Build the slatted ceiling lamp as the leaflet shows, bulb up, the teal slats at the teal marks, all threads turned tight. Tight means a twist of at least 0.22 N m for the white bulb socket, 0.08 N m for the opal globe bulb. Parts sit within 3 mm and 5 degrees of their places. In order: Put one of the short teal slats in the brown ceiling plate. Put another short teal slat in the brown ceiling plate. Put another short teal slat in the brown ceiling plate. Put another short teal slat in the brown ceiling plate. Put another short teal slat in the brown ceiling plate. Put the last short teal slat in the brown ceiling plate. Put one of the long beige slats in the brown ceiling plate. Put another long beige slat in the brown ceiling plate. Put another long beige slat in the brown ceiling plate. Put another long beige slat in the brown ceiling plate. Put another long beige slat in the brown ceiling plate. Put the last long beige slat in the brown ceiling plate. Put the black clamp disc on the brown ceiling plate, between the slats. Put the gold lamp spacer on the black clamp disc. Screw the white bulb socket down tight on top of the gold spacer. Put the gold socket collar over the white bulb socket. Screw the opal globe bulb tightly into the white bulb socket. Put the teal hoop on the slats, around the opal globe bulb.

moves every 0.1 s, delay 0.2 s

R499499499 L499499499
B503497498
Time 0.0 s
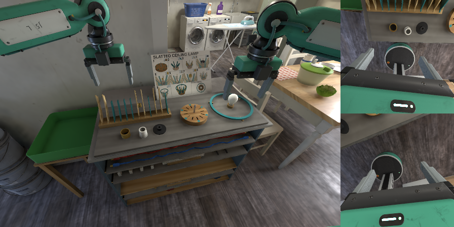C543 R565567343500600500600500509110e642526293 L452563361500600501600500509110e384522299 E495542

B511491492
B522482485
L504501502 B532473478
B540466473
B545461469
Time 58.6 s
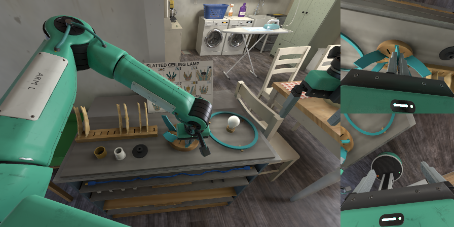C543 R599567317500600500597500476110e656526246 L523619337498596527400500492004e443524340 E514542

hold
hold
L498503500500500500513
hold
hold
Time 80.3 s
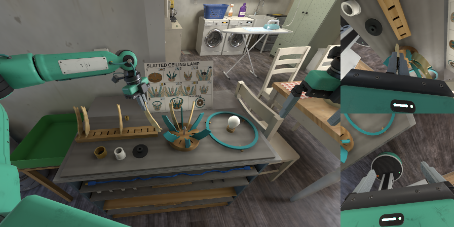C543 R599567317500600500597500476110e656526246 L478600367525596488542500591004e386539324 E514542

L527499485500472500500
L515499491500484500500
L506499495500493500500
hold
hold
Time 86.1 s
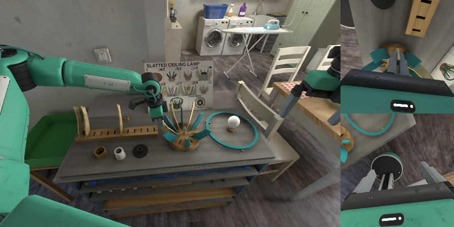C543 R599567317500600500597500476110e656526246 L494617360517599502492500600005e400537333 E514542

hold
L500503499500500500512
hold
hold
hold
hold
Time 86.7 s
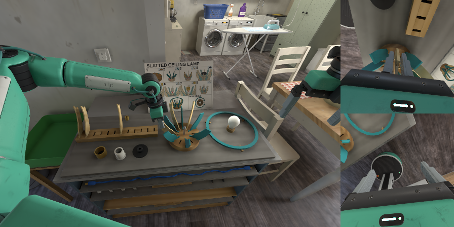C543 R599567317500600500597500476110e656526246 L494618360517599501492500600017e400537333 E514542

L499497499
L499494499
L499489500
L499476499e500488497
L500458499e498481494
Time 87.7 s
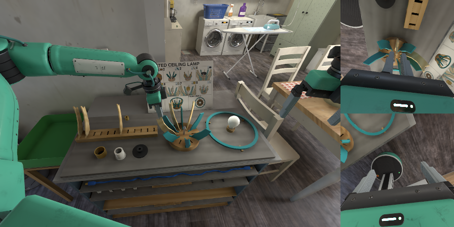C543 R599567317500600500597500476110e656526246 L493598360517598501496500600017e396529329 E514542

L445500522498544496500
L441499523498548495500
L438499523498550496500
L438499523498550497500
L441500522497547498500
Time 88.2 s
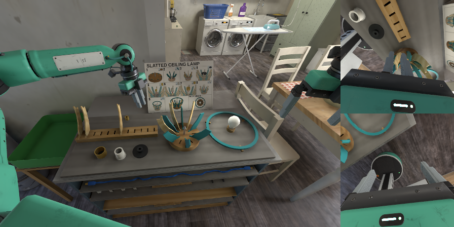C543 R599567317500600500597500476110e656526245 L469595370519597486560500580017e384538322 E514542

L450500519497540499500e505504505
L465499514498530500500e507498505
L479504508499519500500
L491516503
L498529500
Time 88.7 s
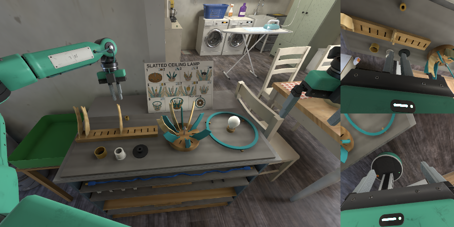C543 R599567317500600500597500476110e657526245 L441596381506595470599499517017e382542322 E514542

L500538499
L500537499
L500526499
L500513499
L500504498
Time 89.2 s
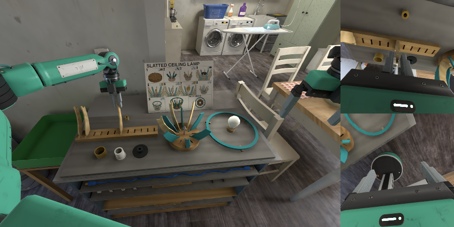C543 R599567317500600500597500476110e656526245 L438611382504595469600499509017e382548323 E514542

hold
hold
hold
L500499499500501500483
hold
hold
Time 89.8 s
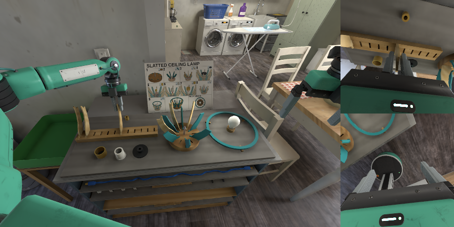C543 R599567317500600500597500476110e656526245 L438614382504595469600499510017e382549323 E514542

hold
L501499499
L501499499500500501500
hold
L500497499
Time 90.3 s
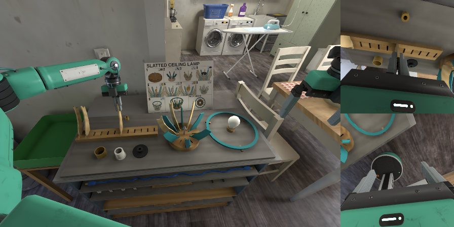C543 R599567317500600500597500476110e656526245 L438614382503595469600499509004e383549323 E514542

L500493499
L500487499
L501476499501499500500e502488500
L503459499501497500500
L510443497500490500500
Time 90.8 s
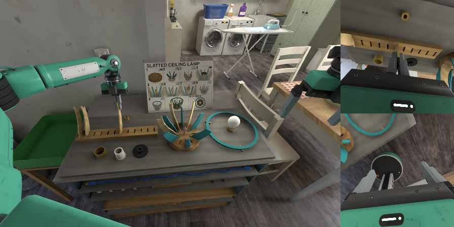C543 R599567317500600500597500476110e656526245 L438611382503595469600500509004e383548324 E514542

L520435495500479500500
L531434495500467500500
L540437494500456501500e508474500
L545448493500449501500e507474499
L547467493500447500500e505480498
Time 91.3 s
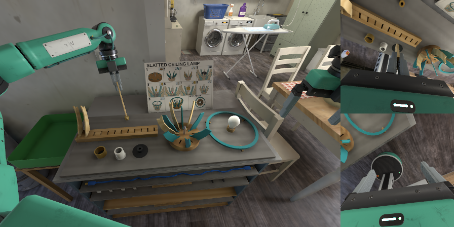C543 R599566317500600500597500476110e656525245 L448580381514596474589500545004e383538322 E514542

L546484494500446500500e505486499
L545494495500446500500e507487501
L545498495500446500500e510485502
L544500495500446500500e516481504
L544500494500446500500e524476506
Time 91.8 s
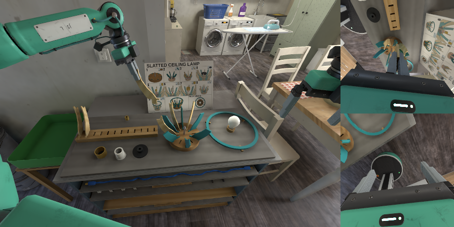C543 R599567317500600500597500476110e656526245 L473568378528596496513500599004e386528321 E514542

L543499494500446500500e532472508
L542500494500446501500e540469509
L541500494499446501500e549467509
L540499493500446500500e556467507
L540499492500445500500e562469505
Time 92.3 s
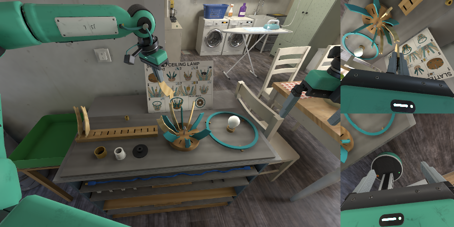C543 R599567317500600500597500476110e656526246 L496568376518596521425500566004e399514324 E514542

L539499491500445500500e568473504
L540499491500446500500e571479502
L540499490500446500500e572486499
L539500489500446500500e572492497
L540504488500446499500e570500497
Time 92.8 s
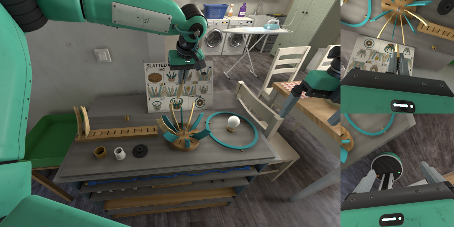C543 R599567317500600500597500476110e656526246 L517568372493596526404500473004e432498326 E514542

L540515488500447499500e567511499
L539531488500448499500e564523502
L538548489500450499500
L532556490500458499500
L523553492500470499500
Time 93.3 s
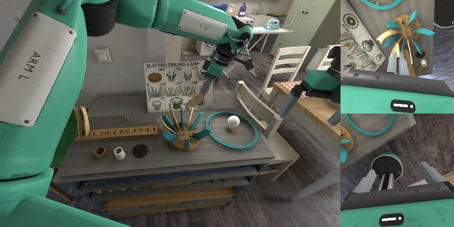C543 R599567317500600500597500476110e656526246 L539578367475596509468500405004e467500325 E514542

L513541495501482499500
L504525497501491500500
L499512498
hold
L499500499
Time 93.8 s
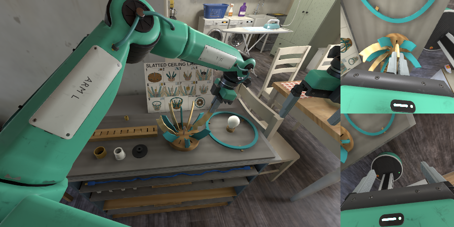C543 R599567317500600500597500476110e655525246 L548600364473596498508501400004e483514327 E514542

hold
hold
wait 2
L497498499
hold
hold
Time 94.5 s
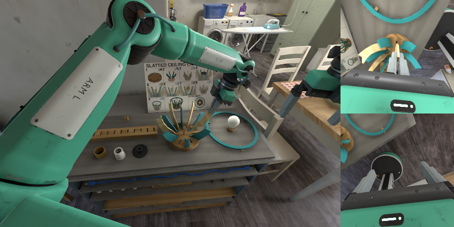C543 R599567317500600500597500476110e656525246 L548600364474596499508501400004e483515328 E514542

hold
L498505500499499499500
L497511501
L497514501
L498514500500499499500
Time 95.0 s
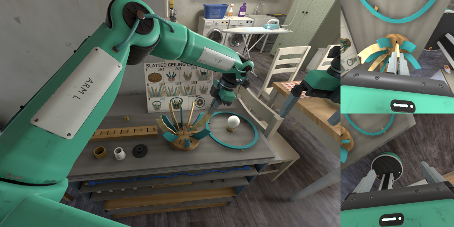C543 R599567317500600500597500476110e656526246 L548602365474597498508500400004e483515328 E514542

L499515498
L498515499500500500500
L498515499
L498514499
L499508499
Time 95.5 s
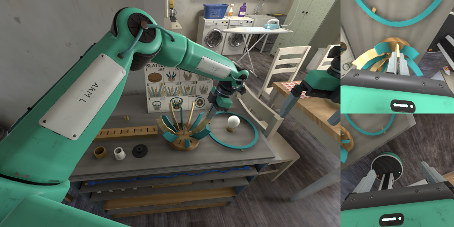C543 R599567317500600500597500476110e656526246 L547610365475597497509499400004e483520330 E514542

L499502499
hold
hold
L498501499500500499512
hold
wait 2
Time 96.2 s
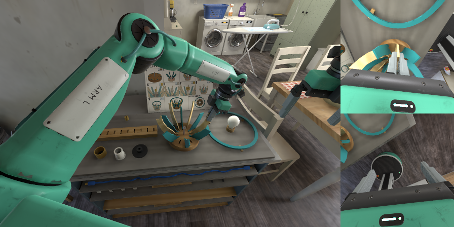C543 R599567317500600500597500476110e655526246 L548613365474597497509500400004e484522330 E514542

hold
hold
hold
hold
L499496499
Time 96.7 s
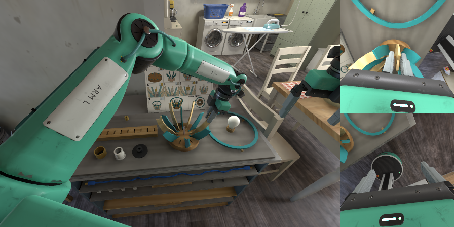C543 R599567317500600500597500476110e656525246 L547613365475597497509499400016e484522330 E514542

L499491499
L498484499
L497469499500501500500
L495455500500503500500
L486457501500511500500
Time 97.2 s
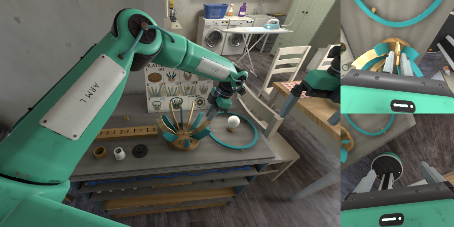C543 R599567317500600500597500476110e656525245 L547609365475597497509499400016e483520330 E514542

L474469503500521500500
L459484506500534500500
L448493509500544500500
L442498509500550501500e440485505
L441499508500552501500e434489503
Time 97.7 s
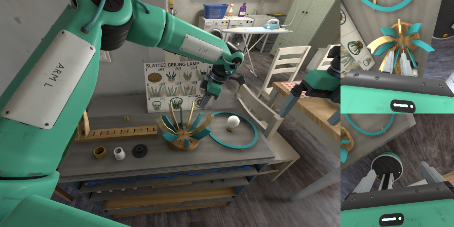C543 R599567317500600500597500476110e655525246 L535593367476597507470500404016e470508329 E514542

L441499507501553500500e427495501
L442499508501553500500e422503498
L441499507500553500500e419511494
L442499506500552500500e418518490
L444499506501551500500e420524485
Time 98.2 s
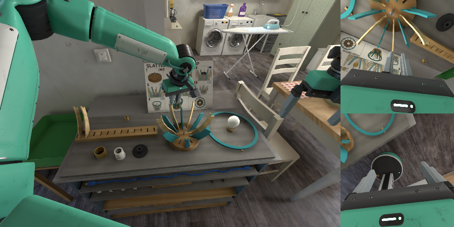C543 R599567317500600500597500476110e656526246 L504593371492596526405500470016e433502329 E514542

L446499505501551500500e422536483
L448499504501550500500e424555483
L449500504501547500500e433564482
L448500503500546500500e448552478
L449499503500546500500e461535476
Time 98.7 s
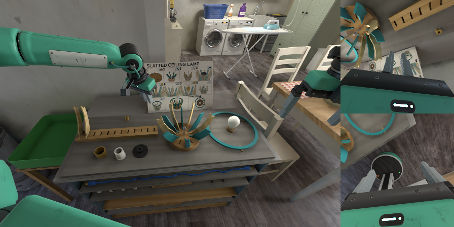C543 R599567317500600500597500476110e656526246 L476593374516596523418499558016e390519321 E514542

L450498502501547499500e471522477
L450499501501547499500e479514481
L449499501500547499500e486509486
L446499502500548500500
L443499502500550500500
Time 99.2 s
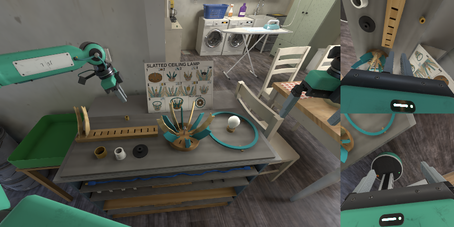C543 R599567317500600500597500476110e656526246 L449593376529596504489499599016e369538308 E514542

L441499501500552500500
L440499502500553500500e502502503
L439499502500553500500e504500505
L440499503500552500500e506499508
L447501503500545501500e505499506
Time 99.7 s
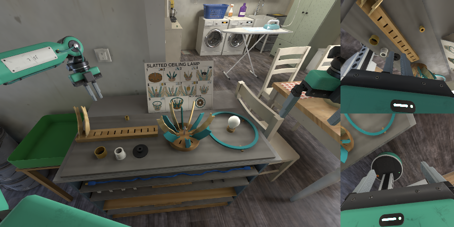C543 R599567317500600500597500476110e657526246 L418593377522595479573499569016e366542305 E514542

L458503502500536501500
L474516501500524501500
L487531500500512501500
L496541500500505501500
L499542500
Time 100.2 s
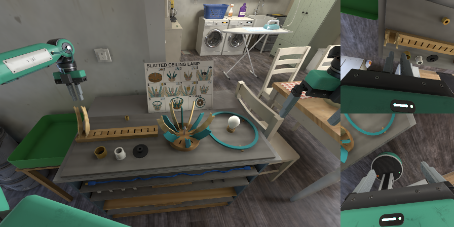C543 R599567317500600500597500476110e657526246 L396598378505595469599499511016e366543306 E514542

L501532499
L501519498
L501507498
hold
hold
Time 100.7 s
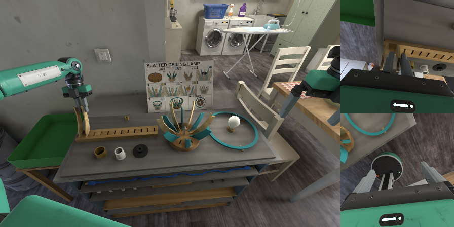C543 R599567317500600500597500476110e657526245 L395614378503595469600499509016e367548307 E514542

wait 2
L501499499
L502499499
hold
L502498499
hold
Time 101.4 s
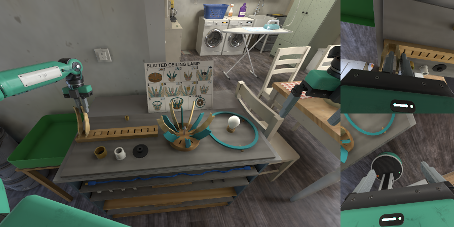C543 R599567317500600500597500476110e657526246 L396615378503595469600499509016e367548307 E514542

hold
L500499498500500500483
hold
hold
hold
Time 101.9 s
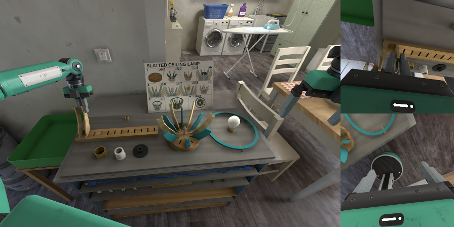C543 R599567317500600500597500476110e657526246 L396614378503595469600499509004e367548307 E514542

hold
L501499499
L501499499501499500500
L501498499
L501497499
L500492499
L500485499
L501470499
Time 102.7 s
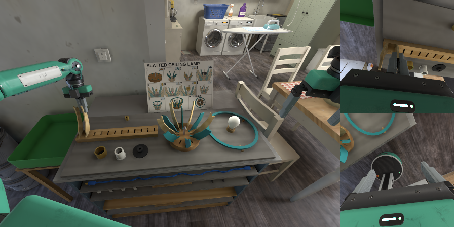C543 R599567317500600500597500476110e657526246 L396614378504595469600499510004e366548307 E514542

L503454498500499501500
L511441495500494501500
L523436491500486500500e502483499
L538434485500477500500e502481498
L552435479500468500500e502481497
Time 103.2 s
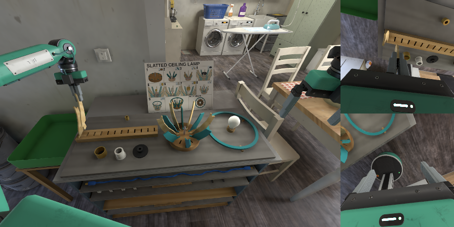C543 R599567317500600500597500476110e657526245 L399593377505595471599500516004e366544305 E514542

L560449476500462500500e501485497
L563466475500460500500e500488496
L564482475500459500500
L564493475500458500500
L564499476500458500500
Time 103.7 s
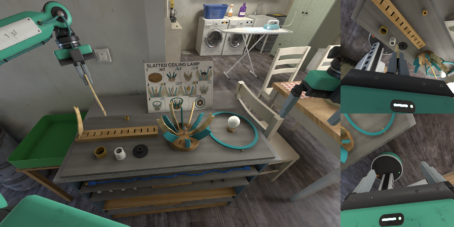C543 R599567317500600500597500476110e656526246 L427567367520596480571500571004e365536303 E514542

L563501476500459500500e507489505
L563500476500459500500e512483509
L563500475500458500500e518478513
L563501475500458500500e526472518
L562502476500459500500e534467521
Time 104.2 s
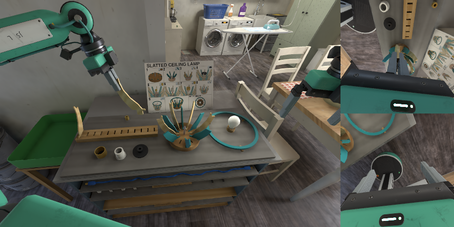C543 R599567317500600500597500476110e656526246 L460566355527596499502500600004e368530304 E514542

L561512476500459500500e544464524
L560526475500459500500e554465527
L558543476500460500500e565470532
L554557477500463500500e575479535
L542559481499470500500e569492531
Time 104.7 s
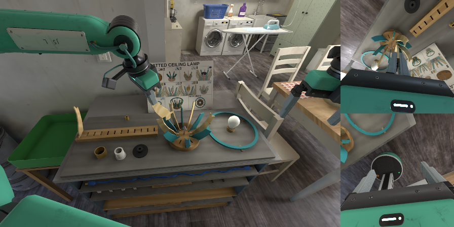C543 R599567317500600500597500476110e656526246 L492574343519597518433499574004e388513315 E514542

L529552486499480499500e554503525
L515537492500489499500
L504522496
L499510498
hold
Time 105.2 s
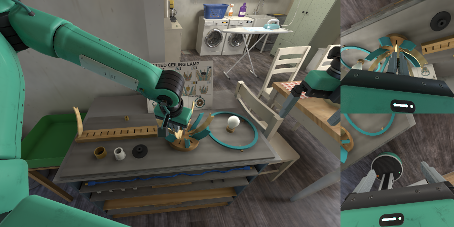C543 R599567317500600500597500476110e656526245 L509599336510597523409499542004e417508329 E514542

L499500499
hold
L499499499500499500500
hold
L499501499
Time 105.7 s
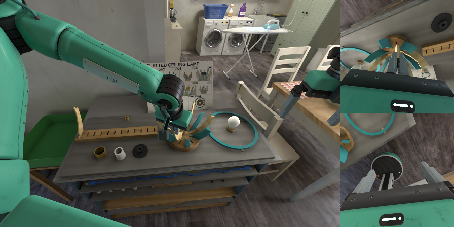C543 R599567317500600500597500476110e656526246 L509601336511597523409500542004e419510330 E514542

L499507500
L499512500
L499514500
L498514500
L498515500
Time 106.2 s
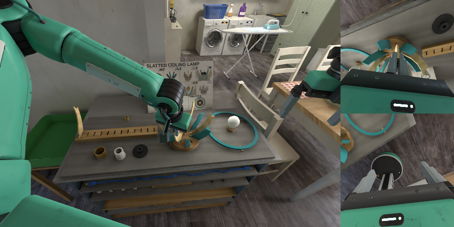C543 R599567317500600500597500476110e656526246 L509604336510597523409500542004e420511331 E514542

L499516499
L499516499501500500500e507507505
L499514499e507505504
hold
L499502500
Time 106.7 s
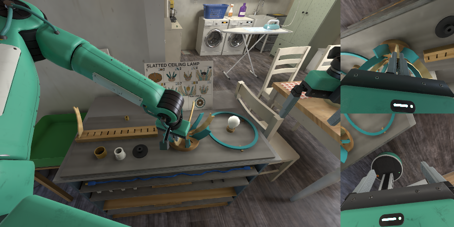C543 R599567317500600500597500476110e656526246 L509613336511596524409500542005e422515334 E514542

hold
hold
L499502500500500500512
hold
hold
hold
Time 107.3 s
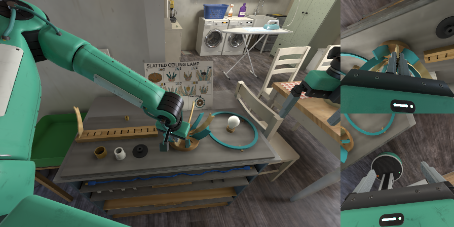C543 R599567317500600500597500476110e656526246 L509614337511596524409500542016e422516335 E514542

hold
L499498499
L499496499
L499490499
L499480499
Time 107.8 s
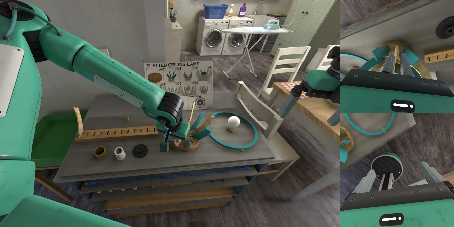C543 R599567317500600500597500476110e656526246 L509614336511596524409500542016e423516335 E514542

L499465500
L495457500500502500500e484481485
L488464503500507500500
L477478507500514500500
L462490514500523500500
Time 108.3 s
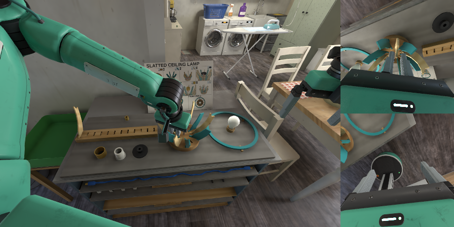C543 R599567317500600500597500476110e656526245 L508601337511596524410500543016e418510330 E514542

L449497518500531499500
L441500520500537499500
L438500520501539499500e429548467
L438499521501540499500
L438499520501540500500
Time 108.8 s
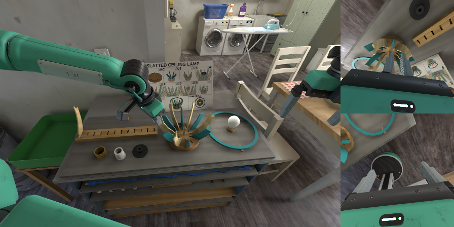C543 R599567317500600500597500476110e656526245 L488595344521596517438500578016e387520319 E514542

L438499521501540500500
L437500520501541500500
L437499520500541500500e484515482
L436499520500540500500e491509489
L436498521501540500500e496505495
